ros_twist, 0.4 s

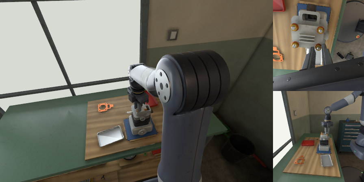R 468 16 239, -1 0 -100, -92 -40 1, 18. Base. Camera 23 133 757, 73 -18 -65, -24 -97 0

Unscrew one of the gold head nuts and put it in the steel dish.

twist: {linear: {x: -0.001, y: 0.000, z: 0.009}, angular: {x: -0.02, y: 0.00, z: -2.25}}
gripper: {position: 0.018}
cmd_vel: {linear: {x: 0.000, y: 0.000}, angular: {z: 0.000}}
